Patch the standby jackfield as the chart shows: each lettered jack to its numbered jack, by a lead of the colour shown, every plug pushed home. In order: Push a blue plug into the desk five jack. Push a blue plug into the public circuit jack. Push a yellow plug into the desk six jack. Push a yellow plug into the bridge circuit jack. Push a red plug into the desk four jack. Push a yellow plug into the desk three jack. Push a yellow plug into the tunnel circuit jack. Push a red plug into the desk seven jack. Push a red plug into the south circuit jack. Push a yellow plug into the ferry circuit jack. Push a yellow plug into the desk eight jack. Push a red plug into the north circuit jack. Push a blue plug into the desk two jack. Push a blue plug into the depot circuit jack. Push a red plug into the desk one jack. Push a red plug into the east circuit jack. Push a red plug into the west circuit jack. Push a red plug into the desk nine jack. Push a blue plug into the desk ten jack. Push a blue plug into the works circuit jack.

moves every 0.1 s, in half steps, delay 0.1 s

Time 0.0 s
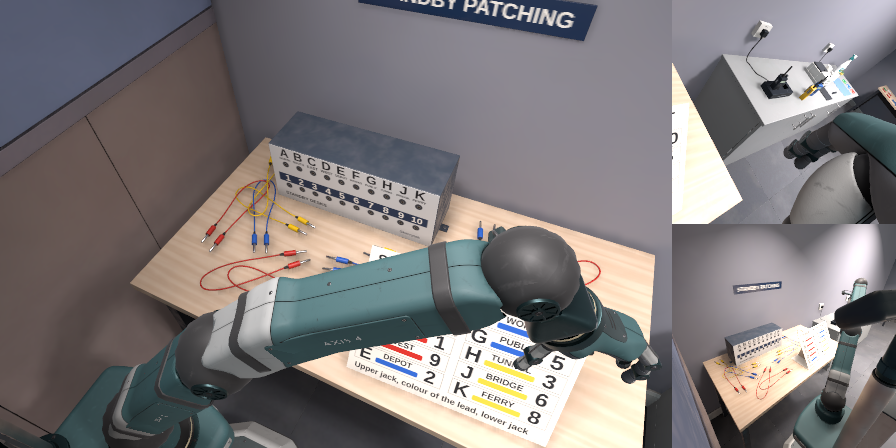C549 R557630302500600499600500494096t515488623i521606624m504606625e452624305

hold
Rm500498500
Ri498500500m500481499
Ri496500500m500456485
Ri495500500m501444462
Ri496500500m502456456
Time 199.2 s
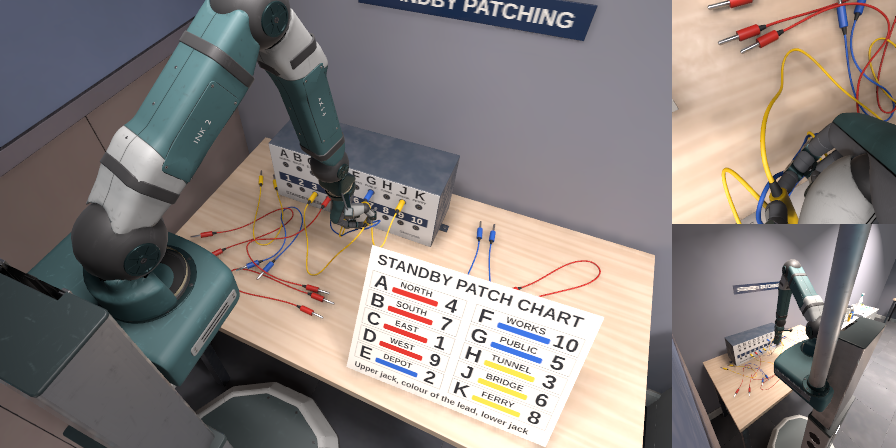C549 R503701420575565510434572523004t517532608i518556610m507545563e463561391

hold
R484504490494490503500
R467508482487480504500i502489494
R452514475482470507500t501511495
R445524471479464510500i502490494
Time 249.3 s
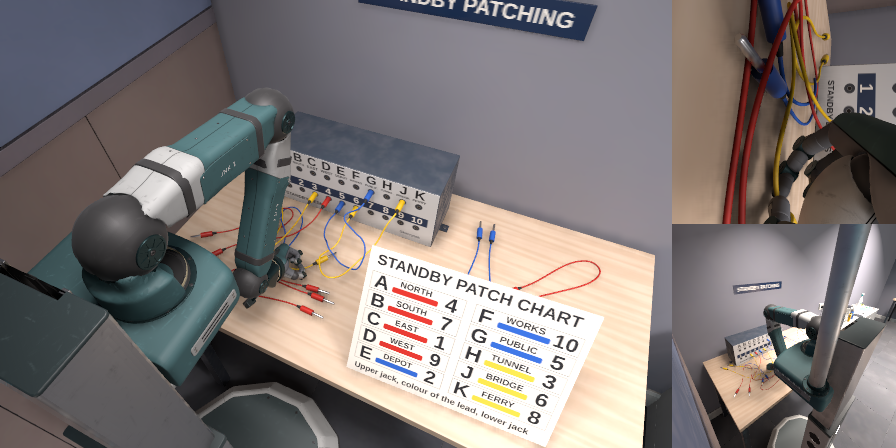C549 R462739417565574517478496598000t518535606i521549607m506544565e456620416

hold
hold
hold
hold
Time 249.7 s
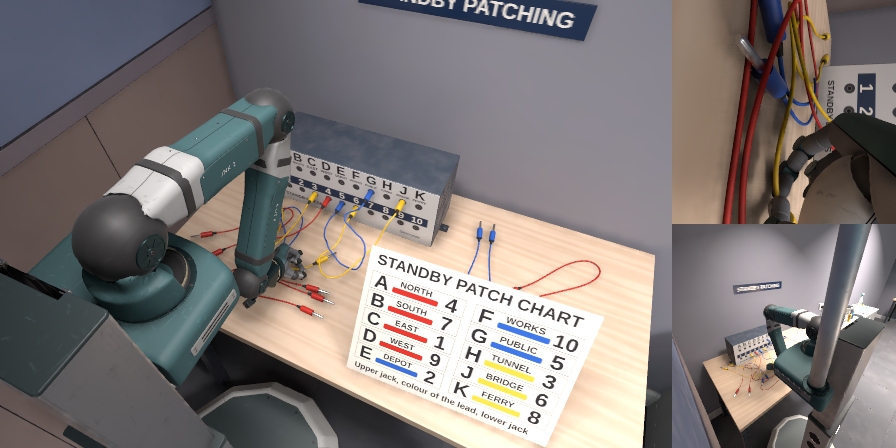C549 R462739417565574517478496598000t518535606i521549607m506544565e456620416

R500504500t500503499m500500501
R500506500t500499499i499502499m500499504
Rt500494500i498512500m500500506
Rt499492500i497518500m500500506
Rt499492501i497517501m500500506
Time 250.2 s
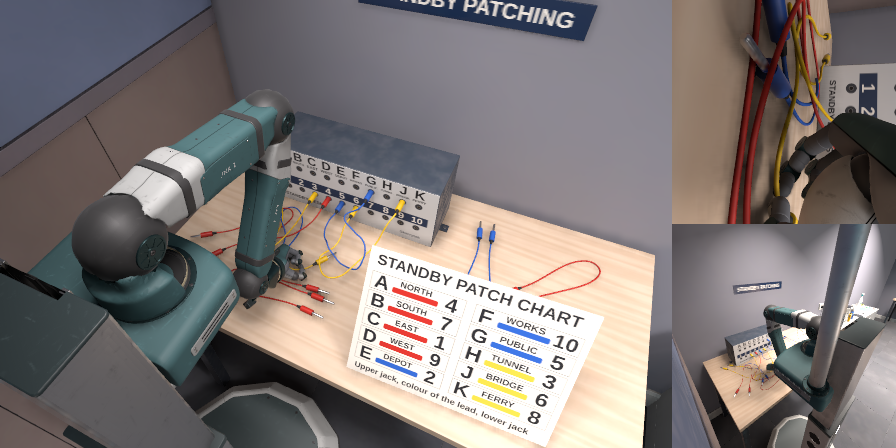C549 R462740417565574517478496598000t518533606i520551607m506544568e456620416

R499498499t500496500
R499482499i499503500
R501466499
R511462491500502497500
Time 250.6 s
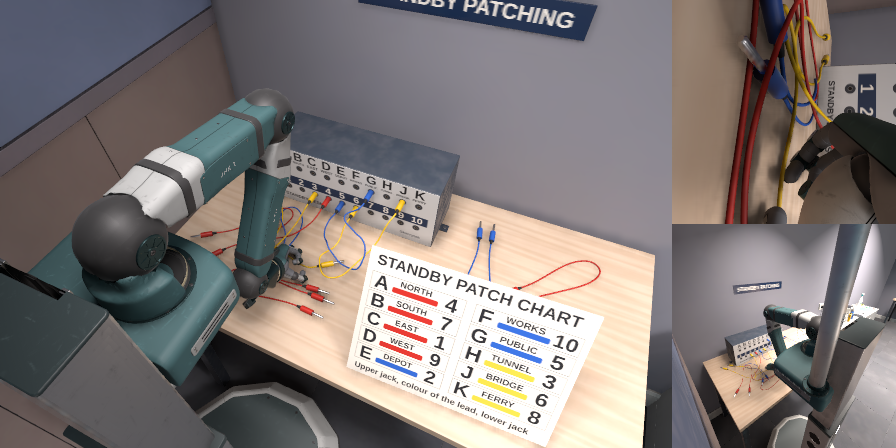C549 R462739417565574517478496598015t517526606i518568608m506544574e456619416

R524468484501506493500
R534478477503508491500
R538488473503510489500
R535494473501508490500
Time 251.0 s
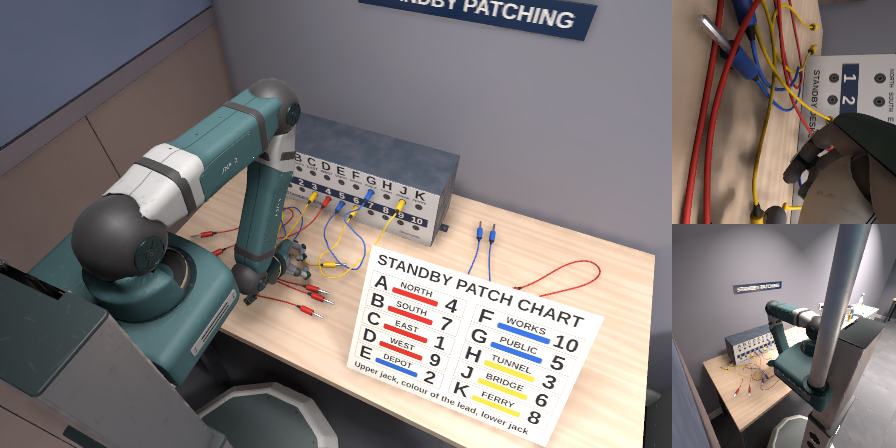C549 R466732414568572515482496598015t518526606i518568608m506544574e461614414

R531498477501508490500
R520498486
hold
hold
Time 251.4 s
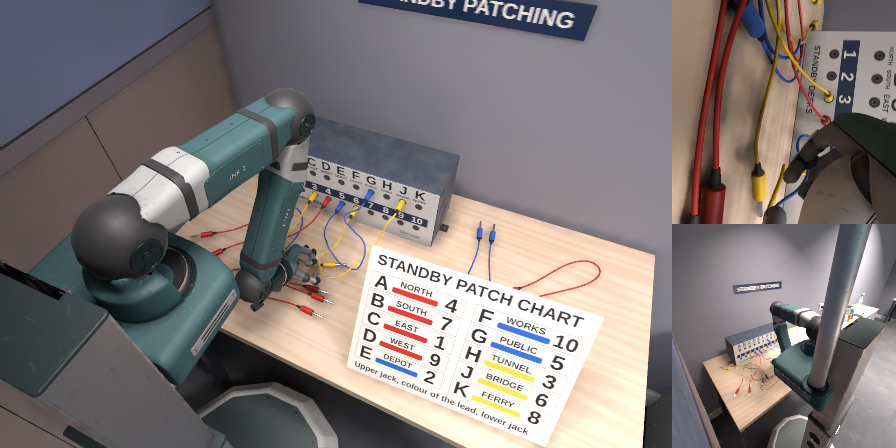C549 R473731409573567512487496599015t518526606i518568608m506544574e467616410

hold
R485496510500494500500t499498500i499502500
R469490523500488500500
R462492536500484500500
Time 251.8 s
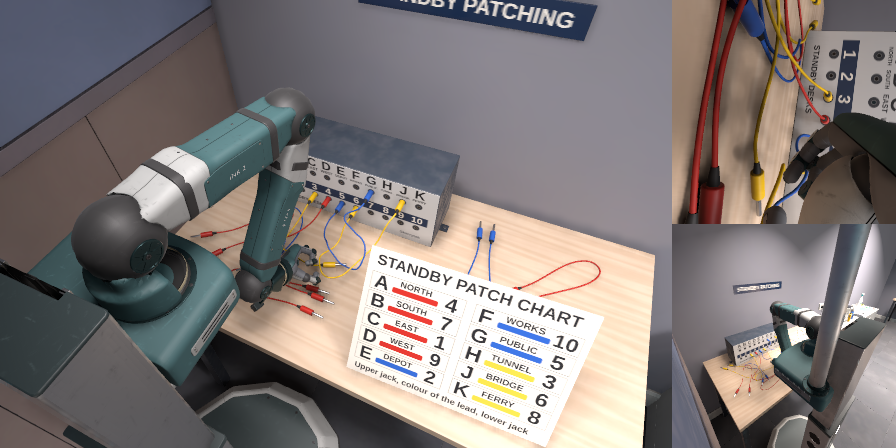C549 R472730410573567513485496599015t517526606i517568608m506544574e466616411

R464500543500482500500i500501500
R481516543500486500500
R496530538
R507538521
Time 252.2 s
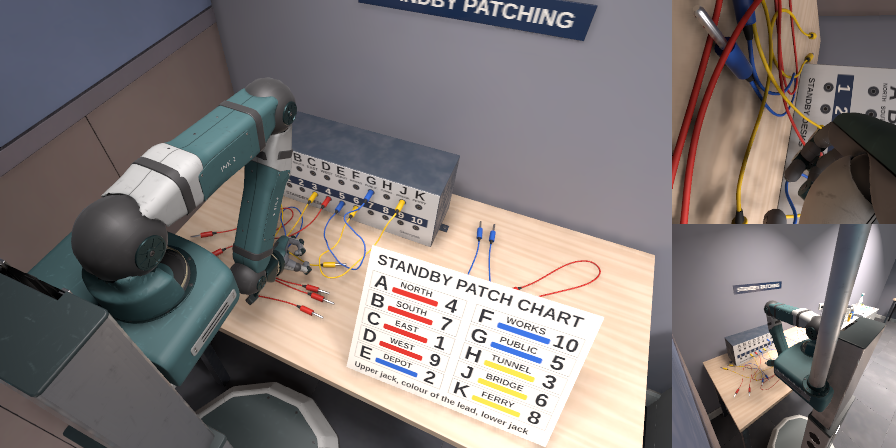C549 R465731419571567521474496597018t517524606i517570608m506544574e458615416

R514536508500502500500
R520532500500506500500
R524524496500508500500
R525514494499508501500
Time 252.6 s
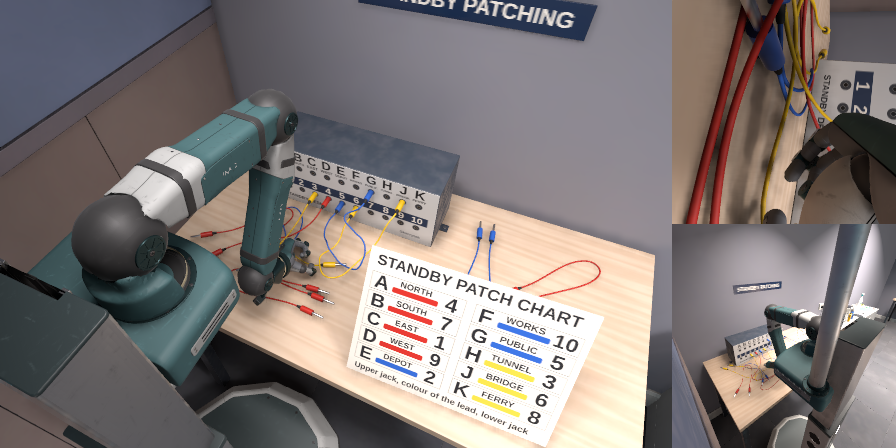C549 R468738421572567521476496597018t517524606i517570608m506544574e458621415

R528504494500508500500
R530500493500508500500
R530500493500508500500
R525502494500508500500
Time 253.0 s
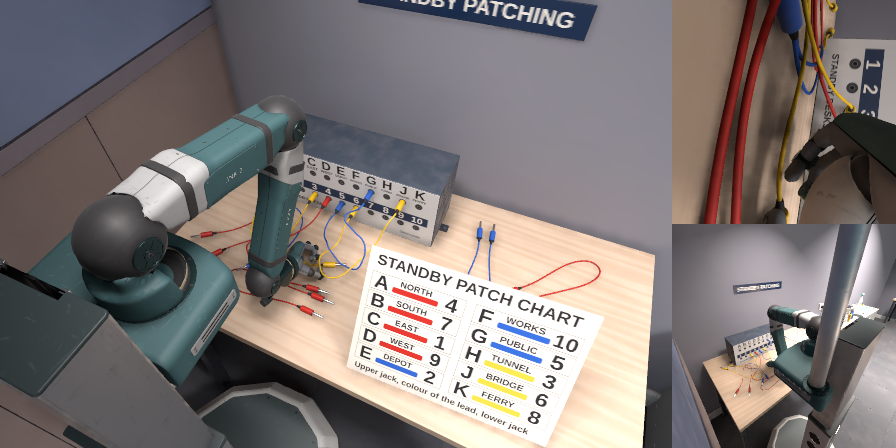C549 R474740420573567516481497598018t517524606i517570608m506544574e463621412

R521506496500506500500
R513506498
Rt501499501
hold
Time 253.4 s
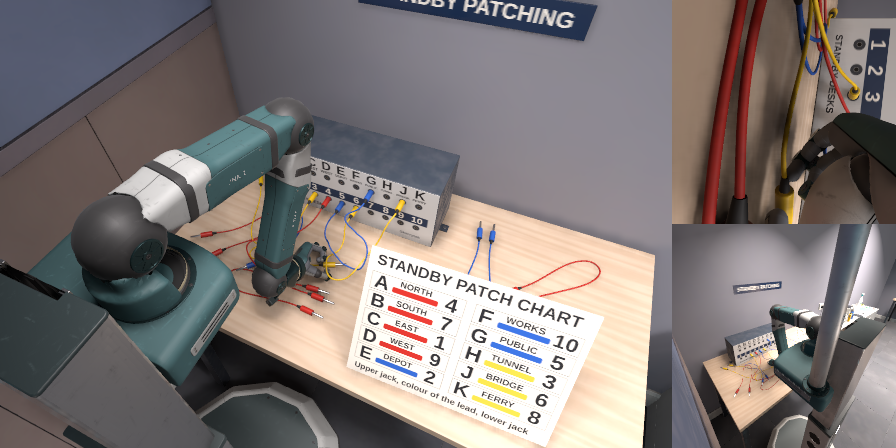C549 R478741419573567513486496599017t516525605i517570608m506544574e466621410

hold
Rt502504501i501495500
hold
hold
Ri500495500
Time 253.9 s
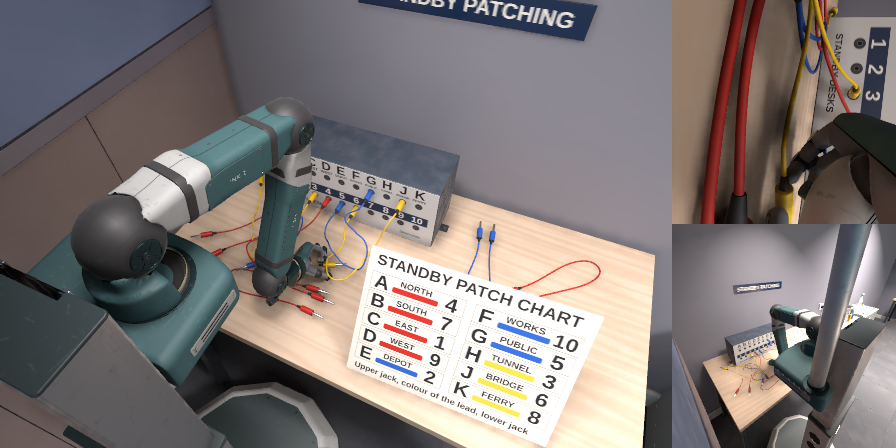C549 R479741419573567513486497599013t516527606i518566608m506544574e466621410

Ri500495500
Rt501498500
Ri501495500
Ri501495500
Rt501498501
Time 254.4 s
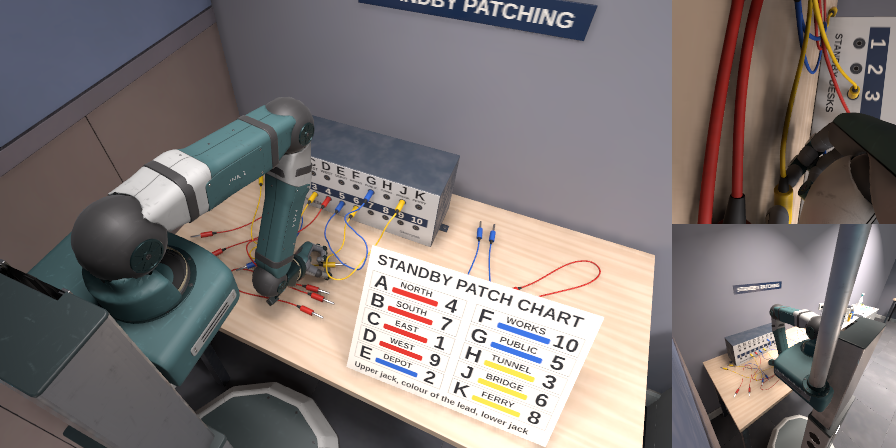C549 R479741419573567513486496599011t517527606i518561608m506544574e466621410

Ri500495500
Ri500495500
Ri500495500
Ri500495500
Ri501495500
Ri501495500
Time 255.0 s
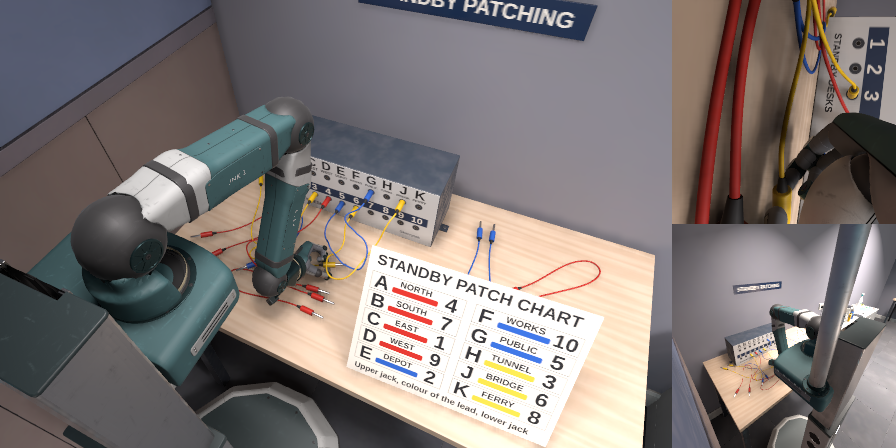C549 R479740419573567513486496599009t517526606i518557608m506544574e466621410

Ri501495499
Ri501494499
Ri500497499
Rt500502500i500498499
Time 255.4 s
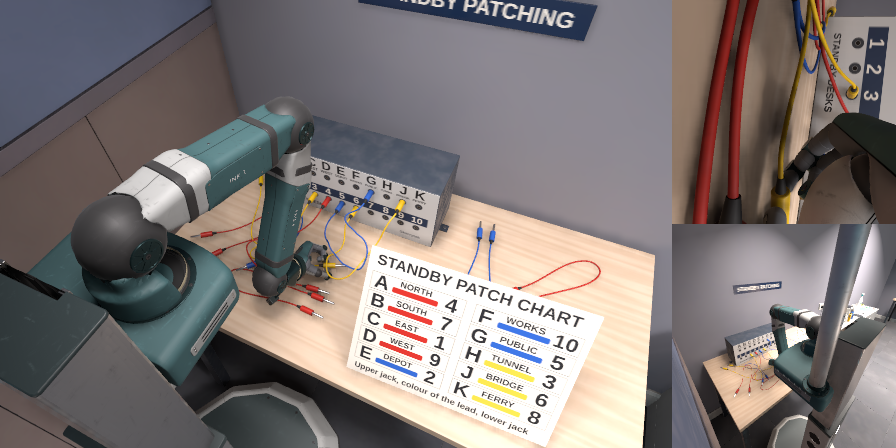C549 R479740419573567513486496599009t517526606i519555608m506544574e466621410

Rt501505499i501496498m500500497
Rt501507498i501494497
Rm500500497
Rt501505498i501493497m500500497
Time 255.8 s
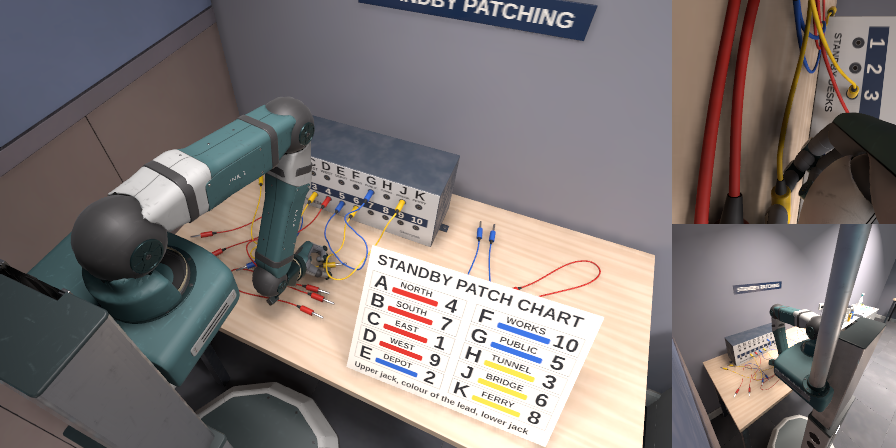C549 R479740419573567513486496599006t517528607i519555608m506544572e466621410

Rt501505497m500500497
Ri501491496m500500497
hold
Ri502491496m500500497
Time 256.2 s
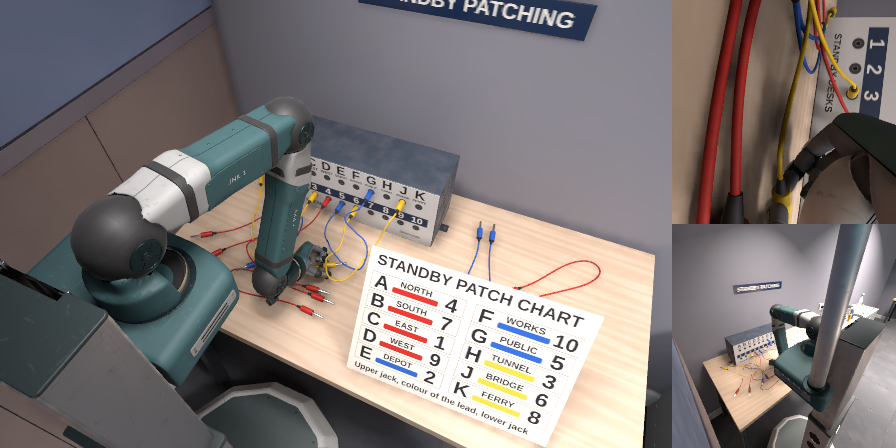C549 R478740419573567513486496599005t516530607i518556609m506544568e466621410

hold
Rt502511494i503486492m500500497
Rt503518489i504480486m500501498
R489506500500498500500t503522487i505476483
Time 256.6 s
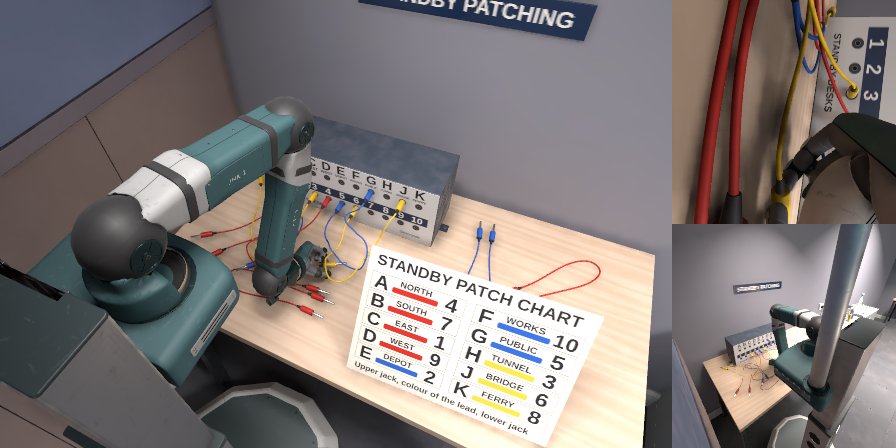C549 R478740419573567513486496599004t517531608i519556609m506544565e466621410

R470504502500492500500t504522486m500501499
R449502503500486500500t504522485i506475481m500500499
R435500503500482500500t504523484m500500499
R434488505499480499500
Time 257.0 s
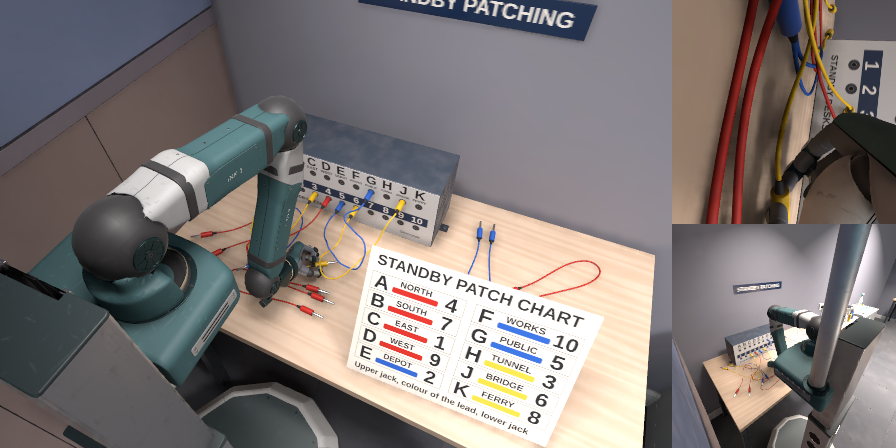C549 R471740420572567518479496598004t516531609i518555610m506545564e462622413

R435468509496478496500
R452438514490476493500t503521485i506476482
R482406519484478485500t502519487i505478484m500501499
R520396520474478475500t502521485i506477482
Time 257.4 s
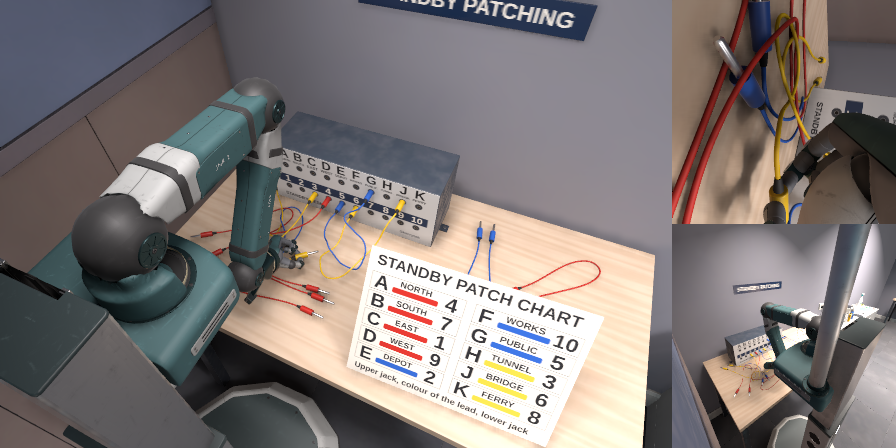C549 R460730422572565526463503593004t518531609i518555610m506545563e452616419

R554402517463478466500t501523483i506475480
R576414511456476462500
R591426508453472462500
R598444503450470465500
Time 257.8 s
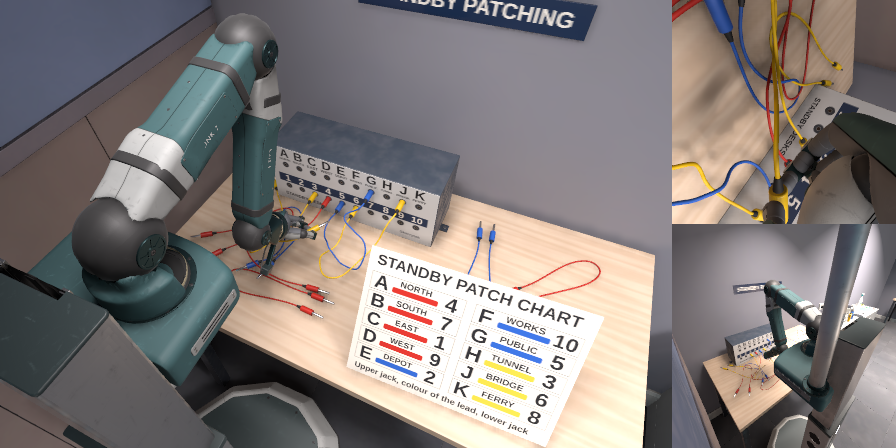C549 R472710426582552524452538580005t519531609i519555610m506546562e454586413

R600462495450468468500
R605482488449466472500
R607504479447464476500
R600516489456466482500
